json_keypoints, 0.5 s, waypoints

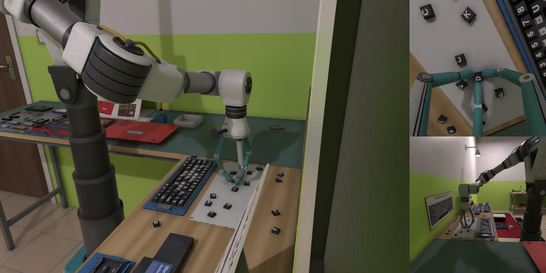R 505 -15 11, 0 0 -100, -41 91 0, 19, tips 0 -15 199, 14 8 199, -13 8 199. Base. Camera 628 -825 474, -24 90 -37, 97 25 -3
{"arm": {"points": [504.6, -14.8, 131.4, 512.7, -32.2, 11.4, 496.8, 2.9, 11.4], "thumb": [0.0, -15.4, 199.2], "index": [13.9, 8.0, 199.1], "middle": [-13.3, 8.0, 199.1]}, "base": [0.0, 0.0, 0.000]}

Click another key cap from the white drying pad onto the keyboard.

{"arm": {"points": [498.3, -13.8, 143.9, 502.6, -22.6, 23.9, 494.2, -4.5, 23.9], "thumb": [0.0, -11.8, 198.2], "index": [9.7, 5.5, 198.1], "middle": [-9.0, 5.2, 198.0]}, "base": [-0.1, 0.0, 0.000]}
